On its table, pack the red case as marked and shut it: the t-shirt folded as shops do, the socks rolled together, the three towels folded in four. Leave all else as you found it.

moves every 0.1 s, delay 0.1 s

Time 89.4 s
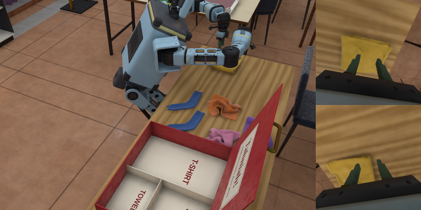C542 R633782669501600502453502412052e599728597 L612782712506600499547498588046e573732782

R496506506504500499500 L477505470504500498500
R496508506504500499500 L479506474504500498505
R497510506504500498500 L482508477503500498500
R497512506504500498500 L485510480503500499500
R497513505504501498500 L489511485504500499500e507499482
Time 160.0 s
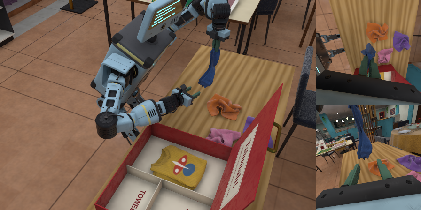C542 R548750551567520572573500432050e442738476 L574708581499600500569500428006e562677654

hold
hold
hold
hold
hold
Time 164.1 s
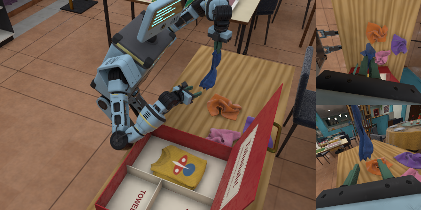C542 R551752553573525564566501425053e454784492 L576709580500600500577500436006e562678652

hold
hold
hold
hold
hold
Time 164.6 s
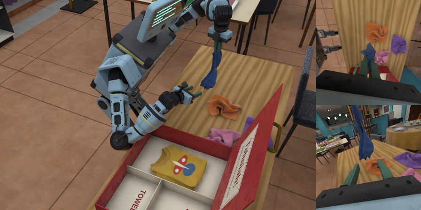C542 R551752552573525564566501425053e454784492 L576709580500600500577500436006e562678651

hold
hold
hold
hold
hold
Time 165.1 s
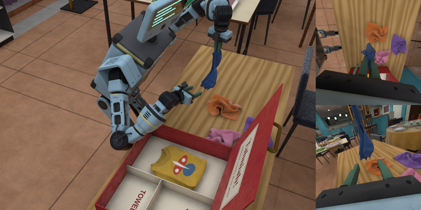C542 R551752552573525564566501425053e454784492 L576709580500600500577500436006e562678651

hold
hold
hold
hold
hold
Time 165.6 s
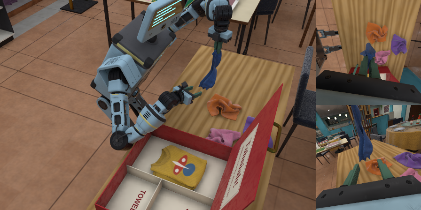C542 R551752552573525564566501425053e454784492 L576709580500600500577500436006e562678651

hold
hold
hold
hold
hold
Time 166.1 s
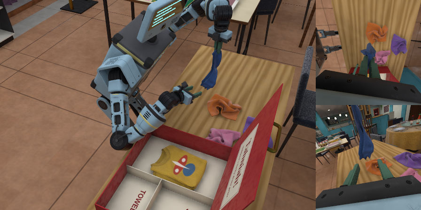C542 R551752552573525564566501425053e454784492 L576709580500600500577500436006e562678651

hold
hold
hold
hold
hold
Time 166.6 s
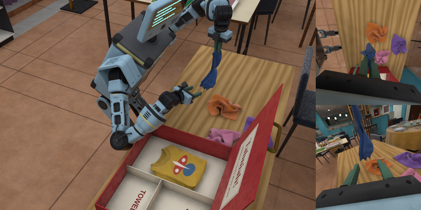C542 R551752552573525564566501425053e454784492 L576709580500600500577500436006e562678651

hold
hold
hold
Re494488491
Re489475483
R500500499501501500500e487470481
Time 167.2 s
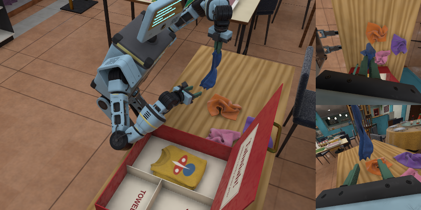C542 R551752552573525564566501425053e453781490 L576709580500600500577500436006e562678651

Re489469483
Re491470486
R500500499e492471488
Re493473490
R500500499e495475491
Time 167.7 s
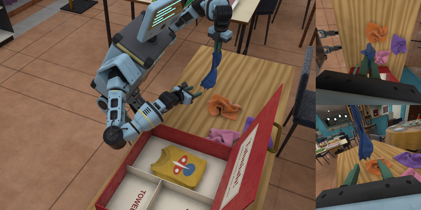C542 R551752552573524564566501425053e447765482 L576709580500600500577500436006e562678651

R500500499e497476493
Re497478494
Re497479495
R500500499e498481496
R500500499500501500500e498484497
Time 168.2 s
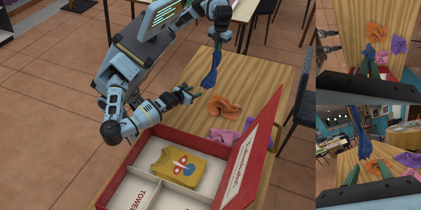C542 R551752552573524564566501425053e445752478 L576709580500600500577500436006e562678651

Re498491498
hold
hold
hold
hold
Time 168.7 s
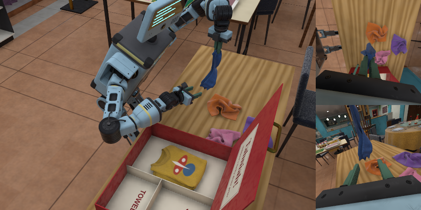C542 R551752552573524563565501424053e445748477 L576709580500600500577500436006e562678652

hold
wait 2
B500501500
B500504500
B500508500
B500512500
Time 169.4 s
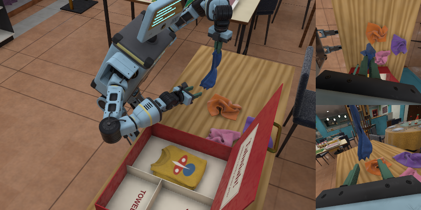C542 R551752553573524564565501424053e445748478 L577709580500600500577500436006e562678652

B500515500
B500518500
B500521500
B500525500
B500528500
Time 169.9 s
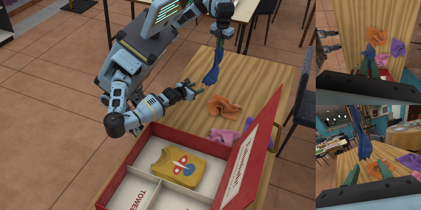C542 R555752562573524564565501424053e449748486 L581709589500600500577500436006e566678660

B500530500
B500531500
B500533500
B500535500
B500537500
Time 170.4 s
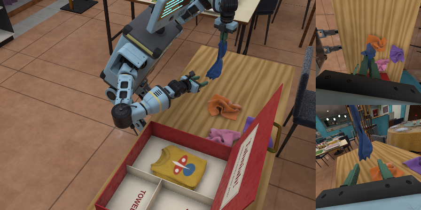C542 R563752578573524564565501424053e456748501 L588709605500600500577500436006e573678675

B501538500
B501538500
B500538500
B500537500
B500537500
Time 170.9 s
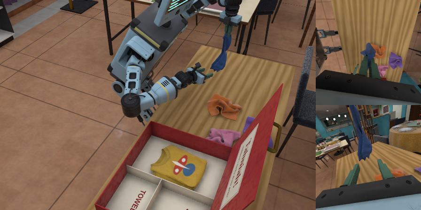C542 R572752597573524564565501424053e465748520 L598709624500600500577500436006e583678694

B500536500
B500535500
B500533500
B500532500
B500530500
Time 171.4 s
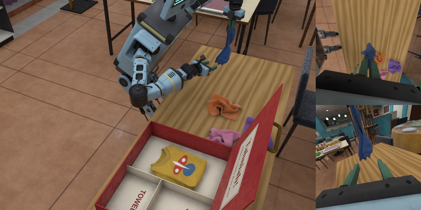C542 R581752614573524564565501424053e474748537 L606709642500600500577500436006e591678712

B500527500
B500524500
B500520500
B500517500
B500514500
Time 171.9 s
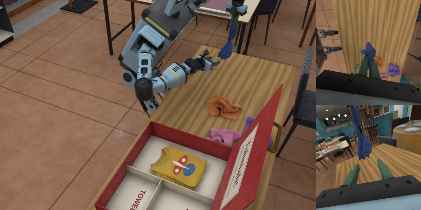C542 R587752627573524564565501424053e480748550 L612709654500600500577500436006e597678725

B500511500
B500508500
hold
hold
hold
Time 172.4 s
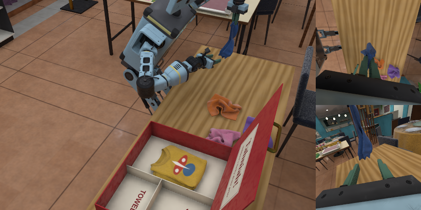C542 R589752631573524563565501424053e482748555 L614709658500600500577500436006e600678730

hold
hold
hold
hold
hold
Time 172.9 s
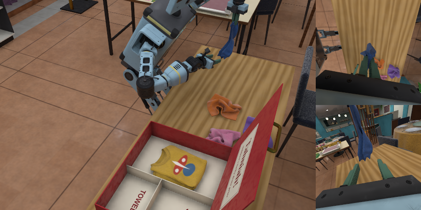C542 R589752630573524564565501424053e482748555 L614709658500600500577500436006e600678730

hold
hold
hold
hold
hold
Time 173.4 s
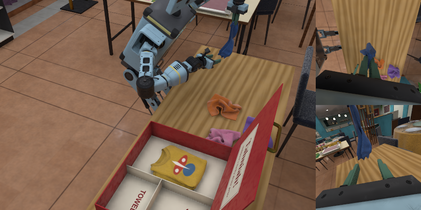C542 R588752630573524564565501424053e482748555 L614709658500600500577500436006e600678730

hold
hold
hold
hold
hold
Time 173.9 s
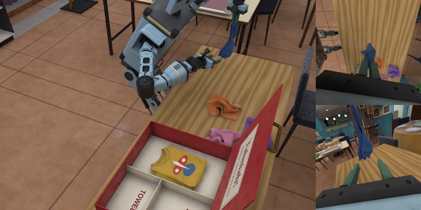C542 R588752630573524564565501424053e482748555 L614709658500600500577500436006e600678730

hold
hold
hold
hold
hold
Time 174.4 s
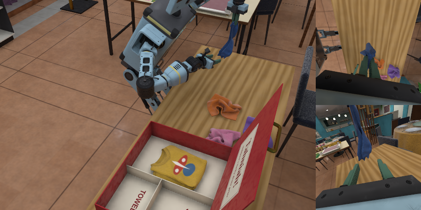C542 R588752630573524564565501424053e482748555 L614709658500600500577500436006e600678730

hold
hold
hold
hold
hold
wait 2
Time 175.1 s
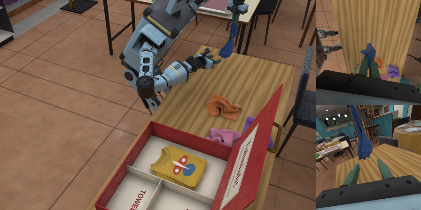C542 R588752630573524564565501424053e482748555 L614709658500600500577500436006e600678730

R502502499499499500508 L500501498500498500500
R504504499497498499509 L499502496500496500500
R507506498495497499500 L499504494500494500500
R508508497493496499500 L499505492500492500500
R509509497492496499500 L499505491500491500500
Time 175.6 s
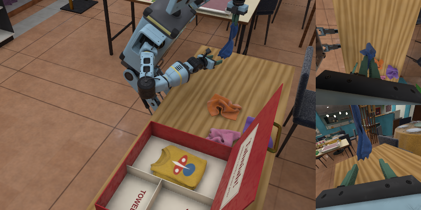C542 R590754630572526565568497426062e484749555 L614710656500600500580500440006e599678728

R509509497492495499500 L498504491500491500500
R509509497492495499500 L498504491500491500500
R510509497492496499503 L499505491500491500500
R510509498493496499500 L499506491500491500500
R508508498493495499500 L499505492500491500500
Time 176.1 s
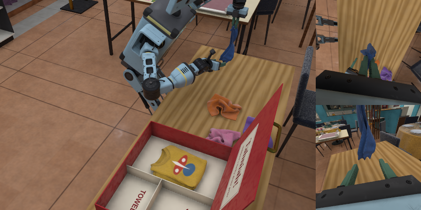C542 R595758628567535566574485434062e491752556 L613713651500600500589500455006e598679724

R506507498494496499500 L499503494500493500500
R505505498496498499500 L499502496500496500500
R503502499498499500500 L499501498500498500500
hold
R500500500 L500500500
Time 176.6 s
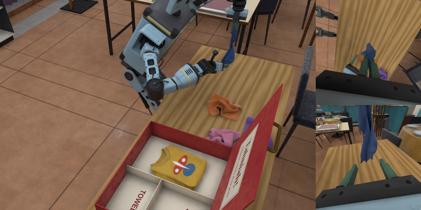C542 R599762628563539567577478440065e495753556 L613715648500600500593500464006e597679721

hold
hold
hold
hold
hold
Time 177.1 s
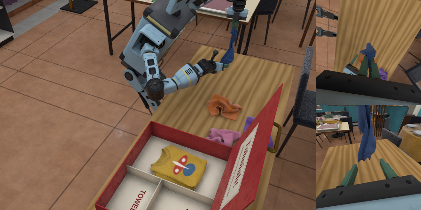C542 R599762628563540567577478440065e495753556 L613715648500600500593500464006e597679721

hold
hold
hold
hold
hold
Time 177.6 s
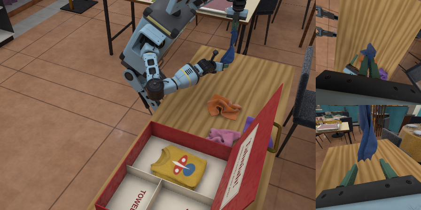C542 R599762628563540567577478440065e495753556 L613715648500600500593500464006e597679721

hold
hold
hold
hold
hold
